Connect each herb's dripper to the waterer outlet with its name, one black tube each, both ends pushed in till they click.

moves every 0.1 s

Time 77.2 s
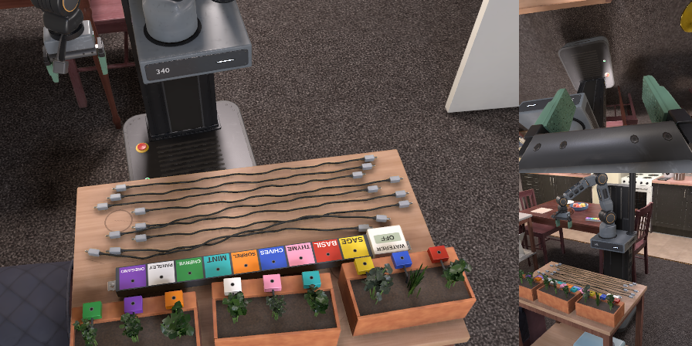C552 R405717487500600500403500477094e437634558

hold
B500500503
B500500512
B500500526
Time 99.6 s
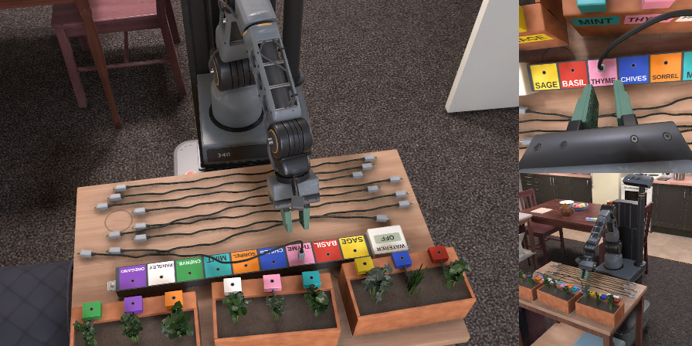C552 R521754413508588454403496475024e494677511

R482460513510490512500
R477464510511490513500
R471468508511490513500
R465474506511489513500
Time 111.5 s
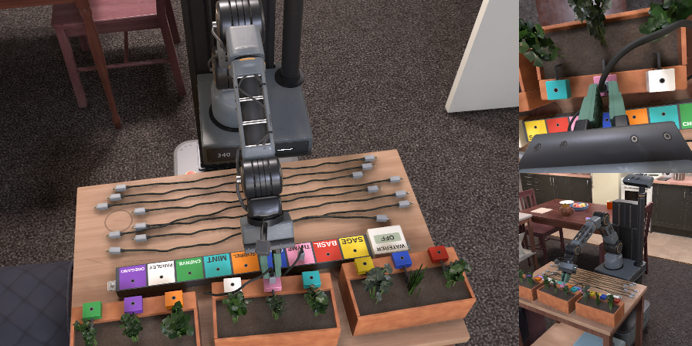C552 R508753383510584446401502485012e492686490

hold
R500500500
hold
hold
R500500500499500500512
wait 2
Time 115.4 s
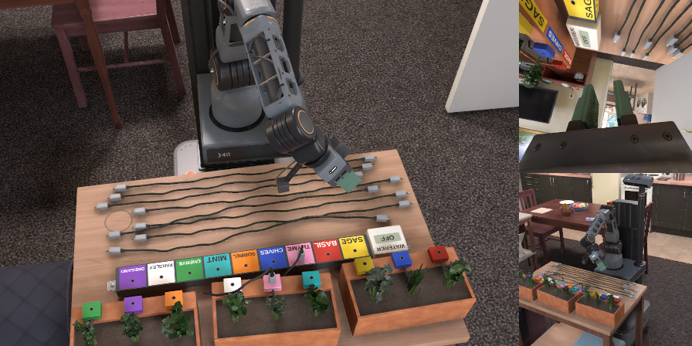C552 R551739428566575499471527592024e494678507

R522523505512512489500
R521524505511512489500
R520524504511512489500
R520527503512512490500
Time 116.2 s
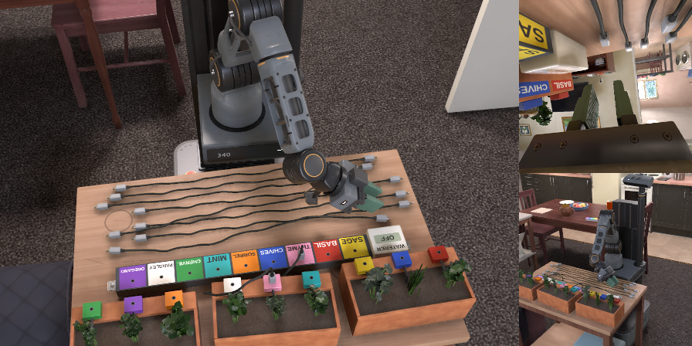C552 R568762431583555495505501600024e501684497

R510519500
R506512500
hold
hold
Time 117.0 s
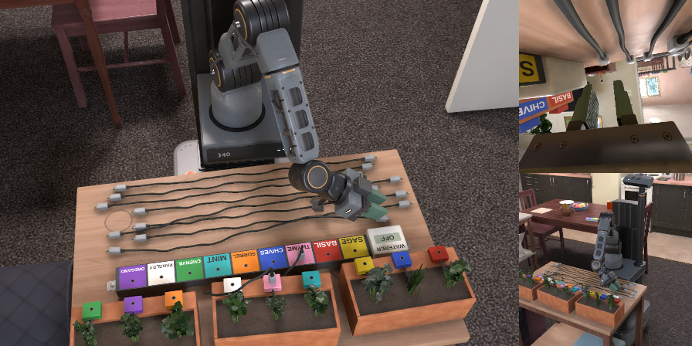C552 R571768431584554495506500600024e503686493

R504513506500500497500
R503513504500500497500
R502511503
R501508501500500499500
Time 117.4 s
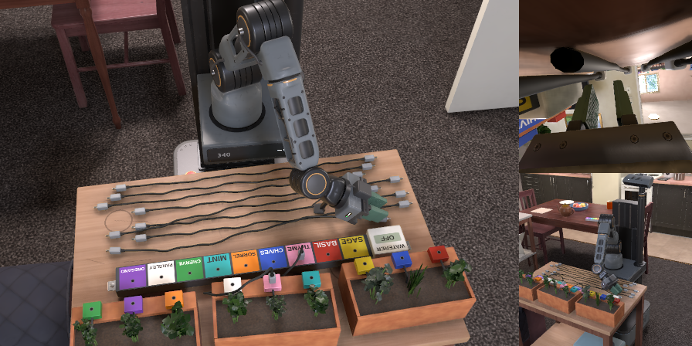C552 R572774433586550495506500600024e505688491

R500506502
R500504502
R500503502
R500503501
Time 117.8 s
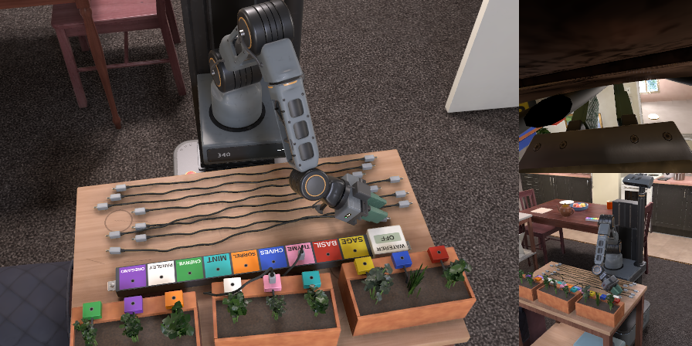C552 R572775434586550495506500600024e505689490

R500504500
R500503500
hold
R500501500
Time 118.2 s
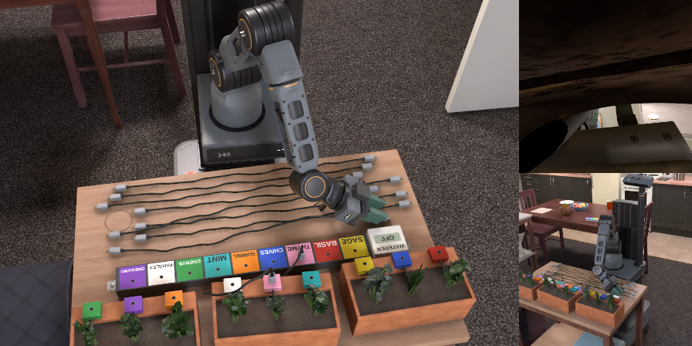C552 R572776434586550495506500600024e506689490

R500501500500500500476
hold
hold
hold
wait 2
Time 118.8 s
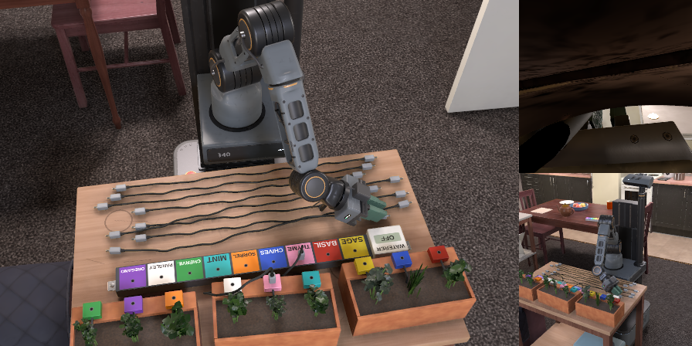C552 R572776434587550495506500600013e506689490

hold
hold
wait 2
R498495500
R495487500499499500500
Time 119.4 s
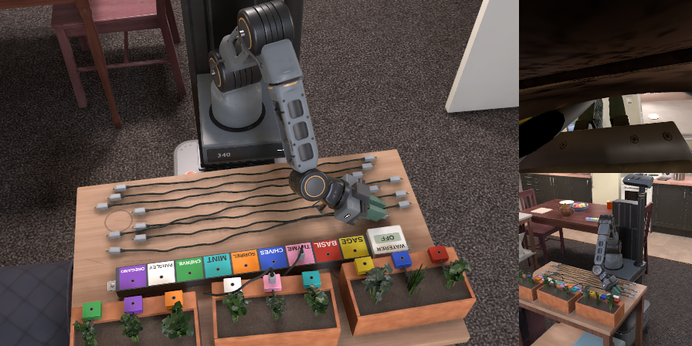C552 R572775434586550495506500600012e505689490

R492478500497497502500
R490473499495495504500
R490472499492492507500
R491475499489489508500
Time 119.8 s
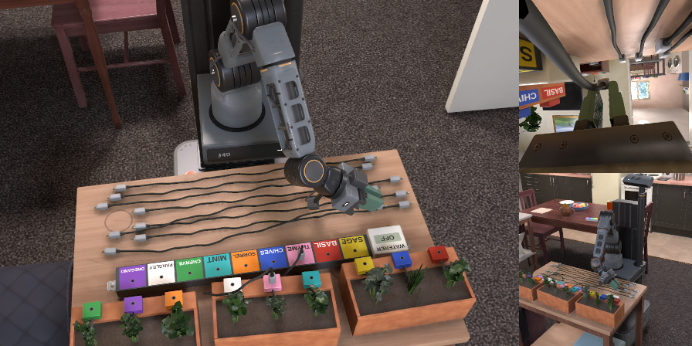C552 R568764434583556498496509600012e502684496

R492478499488488509500
R492479499488488510500
R492479499488488510500
R492480499488488510500
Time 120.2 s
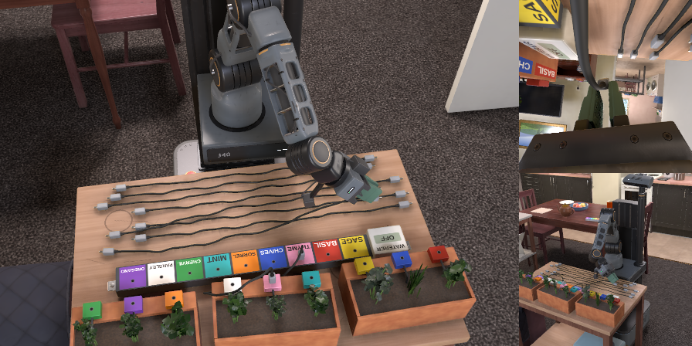C552 R565756433575567501477524594012e499681501

R491481498489488509500
R491481497488488509500
R490482497488488510500
R489482497488488510500
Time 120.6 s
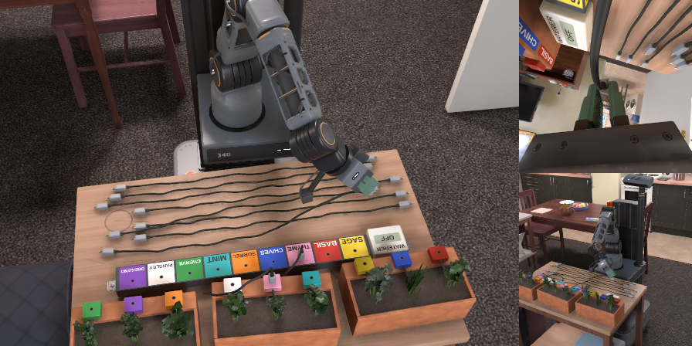C552 R561748432564577501457535583012e498680505

R488484495488487509500
R487485494488487509500
R486487493488488510500
R486487493488489510500
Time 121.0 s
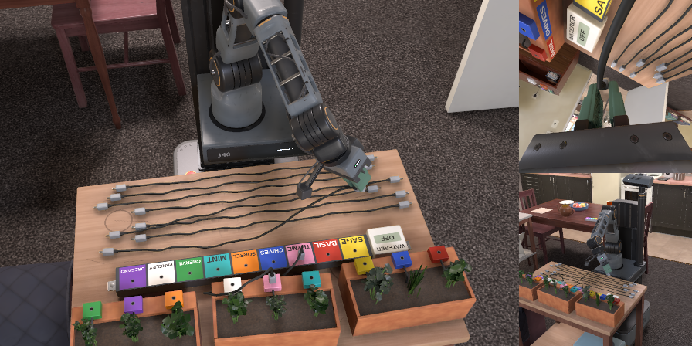C552 R555742430553585498438541567012e497679507

R485489492488488510500
R485489492488488510500
R485490492489488509500
R484490492488488509500
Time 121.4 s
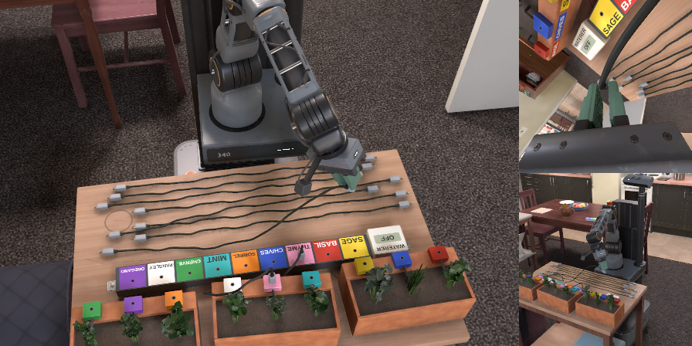C552 R549737427542590492422541548012e496678509

R484492491488488510500
R484493491488488510500
R484496490488488510500
R484499489488488509500
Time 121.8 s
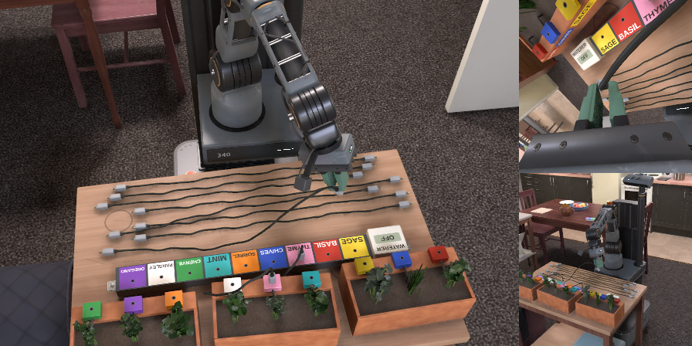C552 R542735423532593482410536526012e496678510

R487506488488488509500
R490512488488488509500
R494516489488488510500
R496518490488488510500
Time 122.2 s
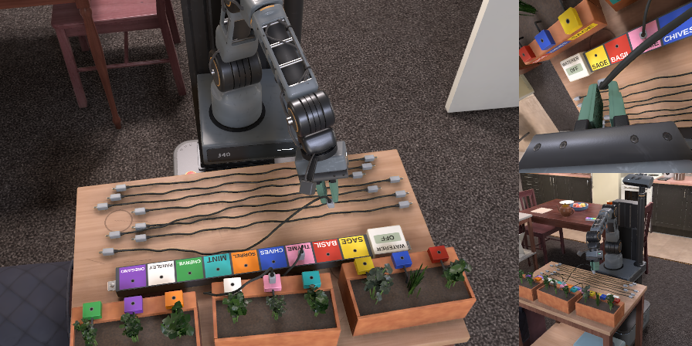C552 R538740418523593471403525504012e495678510

R498519491488488510500
R498520492488488509500
R500521492488488509500
R500523491488489509500
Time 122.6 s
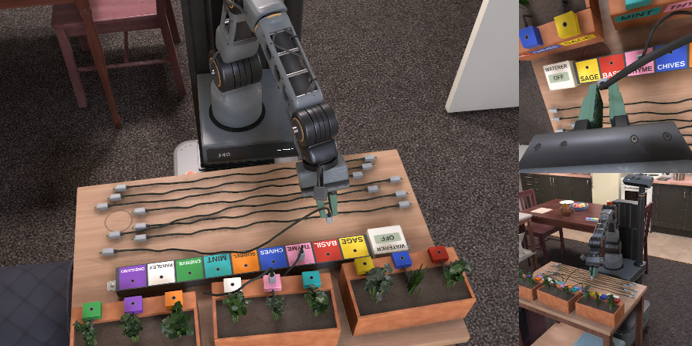C552 R538749414517589459402511484012e497678509

R501525490490491508500
R501526490493493506500
R502523492496496503500
R502517494
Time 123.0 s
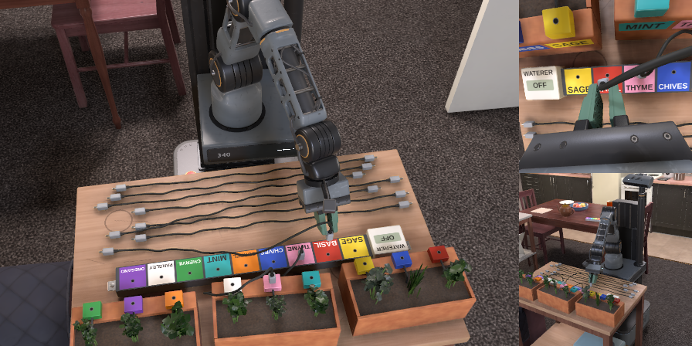C552 R538759411514587452403502475012e499680505

R501509497
R500503499500500500500
hold
hold
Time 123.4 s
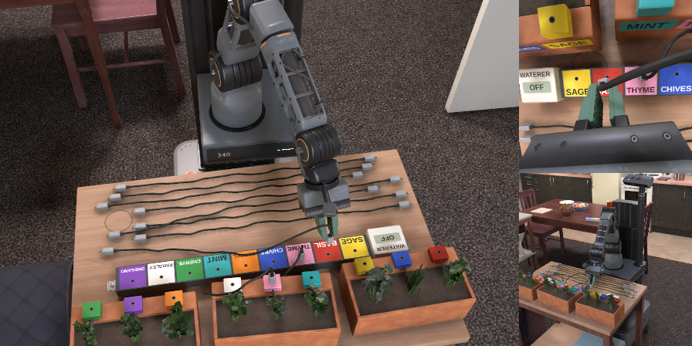C552 R538760410514587452403502475012e499680504

hold
hold
hold
R500506499500499500500
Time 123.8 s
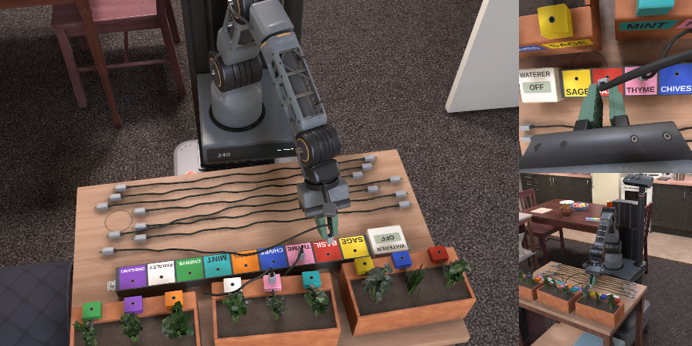C552 R538760410515587452403502474012e499680504

R500511498500498500500
R500515497500498500500
R500513498500498500500
R500511499
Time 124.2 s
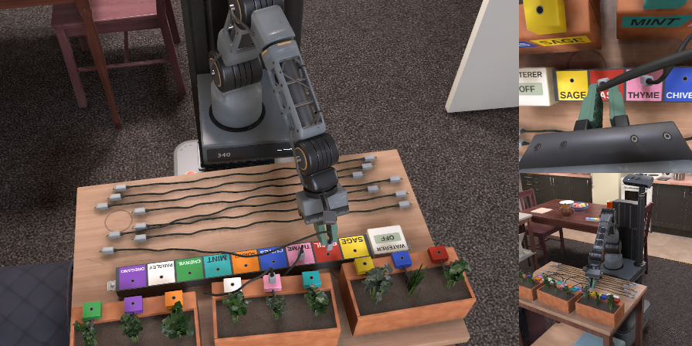C552 R538766409516587453404502472012e500681502

R500508500
R500507500
R500505500
R500505500
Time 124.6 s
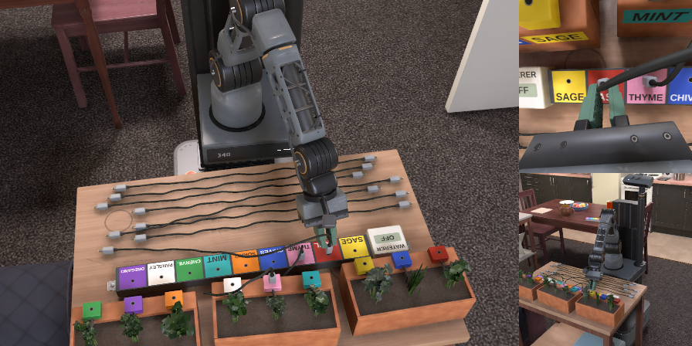C552 R538768409516587453404502472012e501682500

R500505500
R500506500501500500500
R499508500502500501500
R499509501
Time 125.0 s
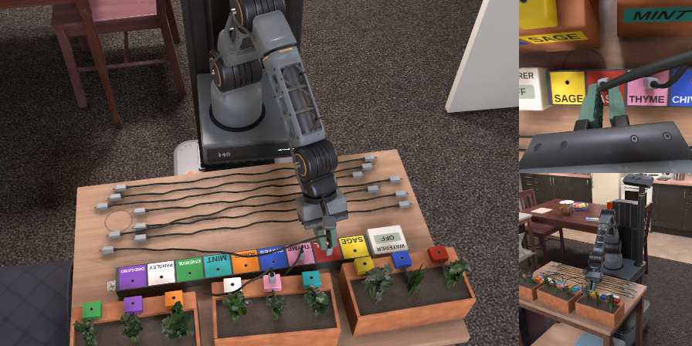C552 R538770409516587452404502471012e501682499

R499508501502500501500
R499509501503500501500
R499510501
R499510501503500501500
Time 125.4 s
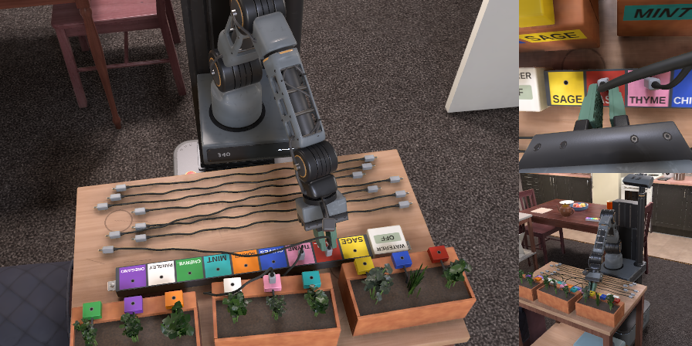C552 R538771409516587453404502471012e501683499

R499509502
hold
hold
hold
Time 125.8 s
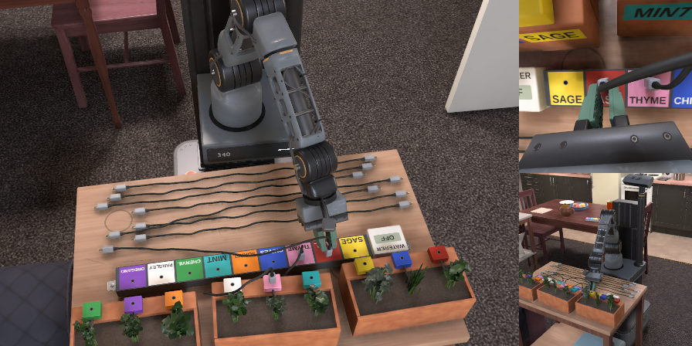C552 R538771409516587453404502471012e501683499

R499505501502500501500
R500502500501500500500
R500500500500500500500
R500499500
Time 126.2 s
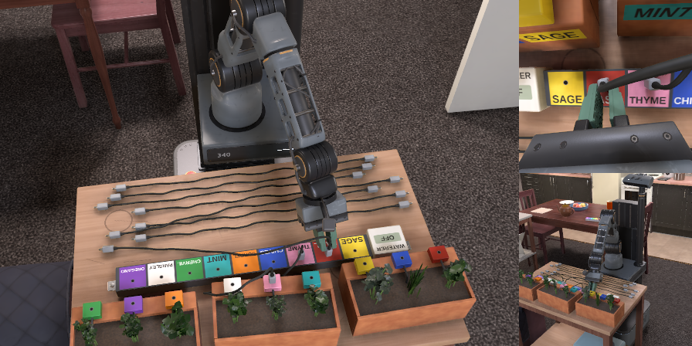C552 R538771409516587453404502471012e501683499

hold
R500500500
hold
hold
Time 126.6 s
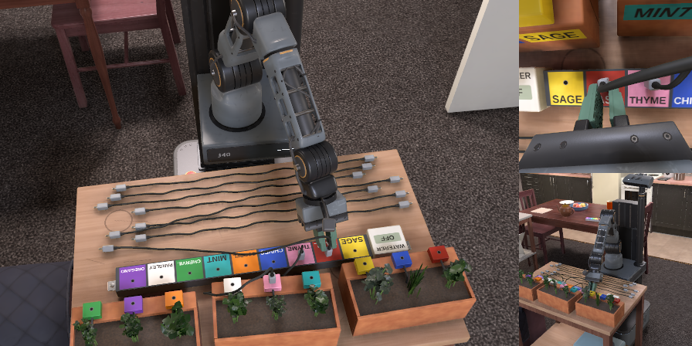C552 R538771409516587453404502471012e501683499

hold
R500500500500500500512
hold
hold
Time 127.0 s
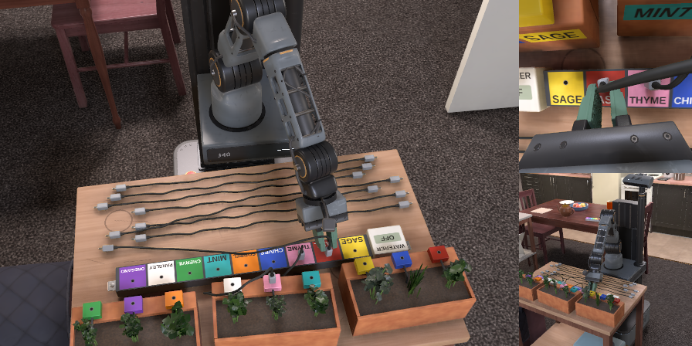C552 R539771409516587453404502471020e501683499

hold
hold
R499495502
R497487505
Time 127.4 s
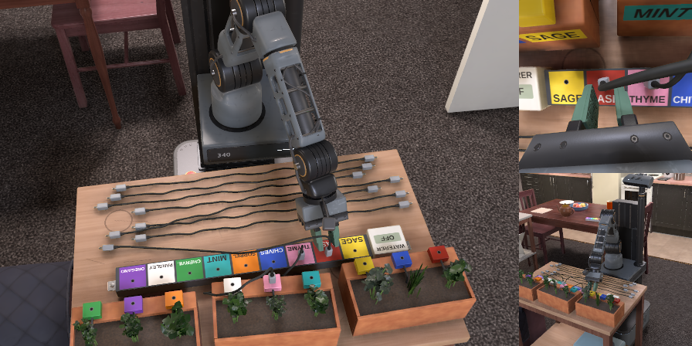C552 R538769409516587453404502471024e501683499

R495477508
R494470510501499501500
R491463512503497504500
R487458514505494508500
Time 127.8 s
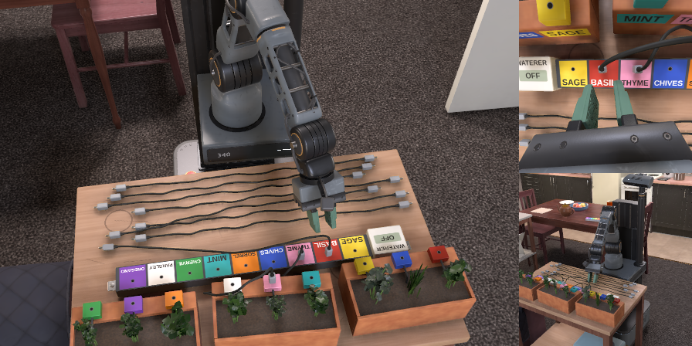C552 R535756414514589456405499469024e498679507

R482458514507491511500
R479460512508489513500
R475466509509489514500
R470470508509489514500
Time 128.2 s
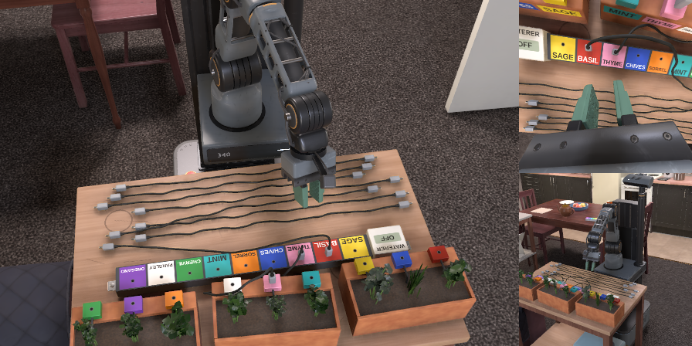C552 R528742418505594466411489456024e495677513

R464476505509489514500
R460482503509489514500
R458491500509489514500
R455496498509489515500
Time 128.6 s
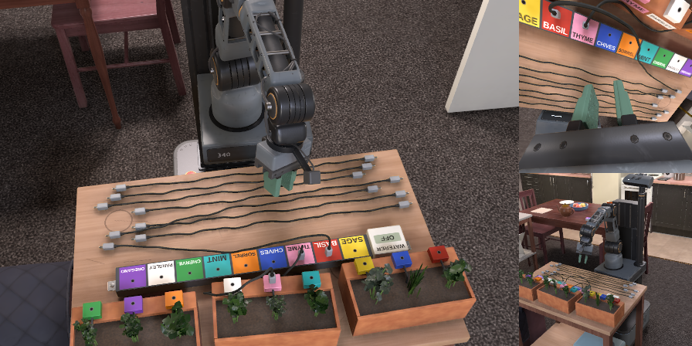C552 R509734420489597479424478438024e493677512

R456501496509489515500
R456503496509489514500
R456505496509489514500
R456505496509489514500
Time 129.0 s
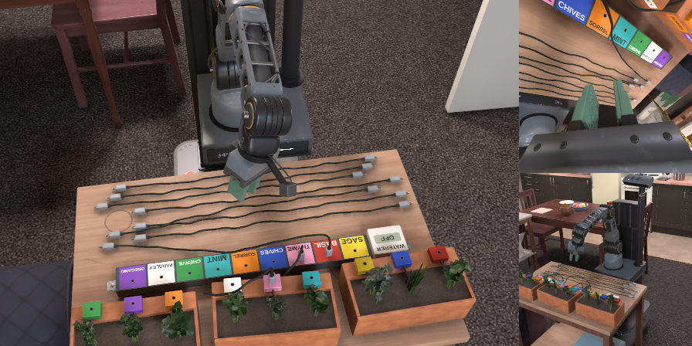C552 R491735419472595489440474424024e491678508

R457507496509489515500
R457508496509489515500
R457508496509489514500
R457509496509489514500
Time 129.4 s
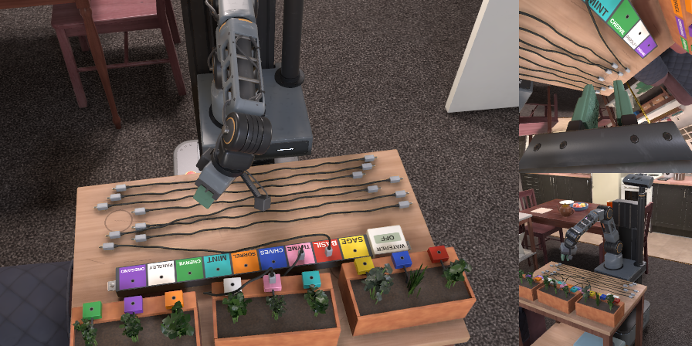C552 R475738417457590495456474414024e489679504

R457510497509489514500
R458512497508489514500
R458513497508489514500
R458513497509489515500
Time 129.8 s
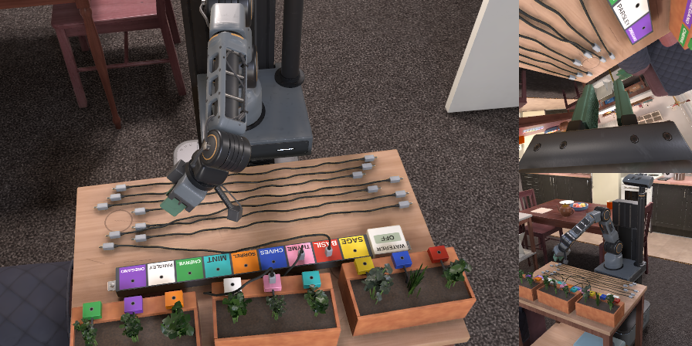C552 R455743416439579498478480404024e487681500

R458515497509489515500
R459516497508488514500
R460519497508489514500
R460521497508489514500
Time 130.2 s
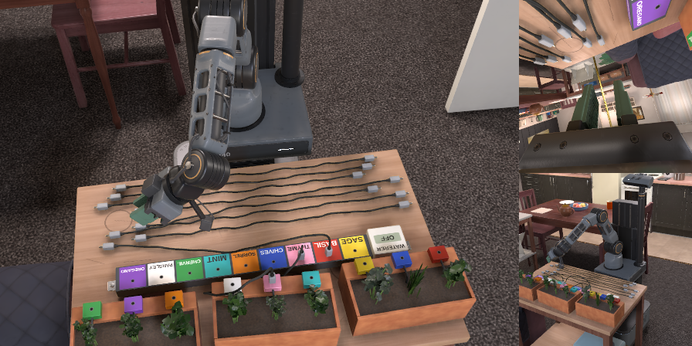C552 R438750415425566496497490401024e484683496

R462525497508490513500
R464528498507491511500
R470529497505494508500
R476528498502496504500
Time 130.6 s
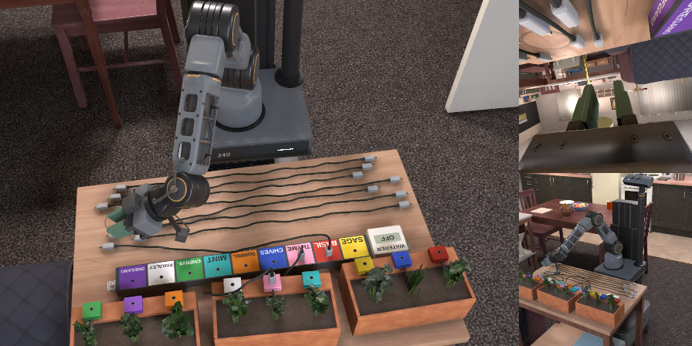C552 R424761414417555493509500400024e479687489

R484522498
R490517499500499501500
R495511499
R498505500500500500500
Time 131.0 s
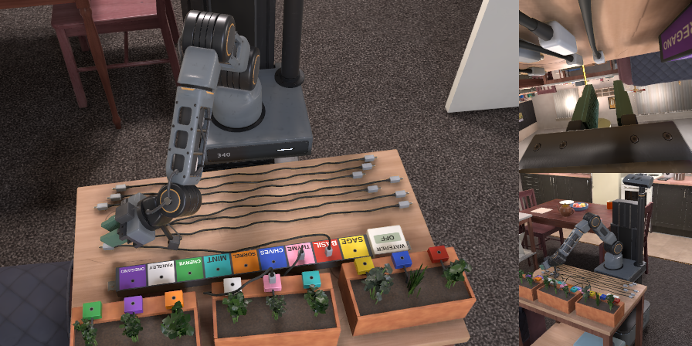C552 R420768414416554492510500401024e476690485

hold
hold
R499506500500500500494
R497512500500501500500
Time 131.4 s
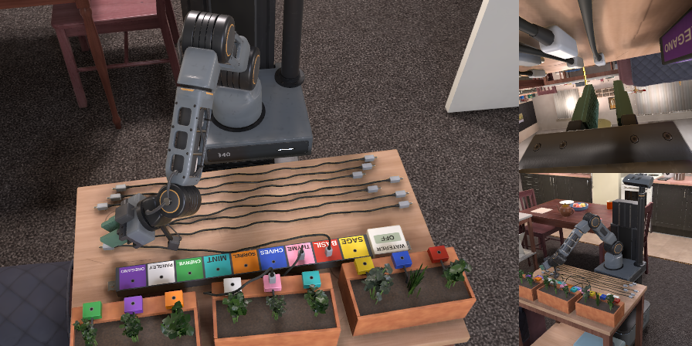C552 R420769414417555492510500400024e476691485

R497517500
R498516500
R499514500
R499511500
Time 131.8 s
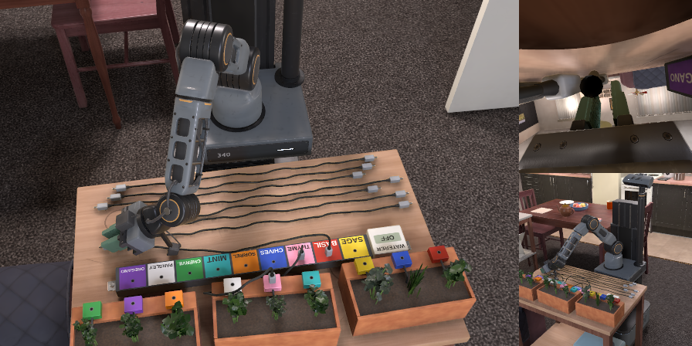C552 R419775414417555493509500400018e475693482

R499509500
R500507500
R500504500
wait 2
R500502500500500500482
hold
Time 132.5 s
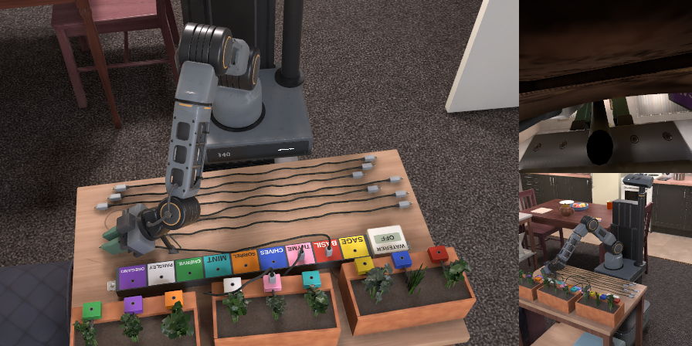C552 R419777414416554493509500400018e475695480

hold
hold
hold
hold
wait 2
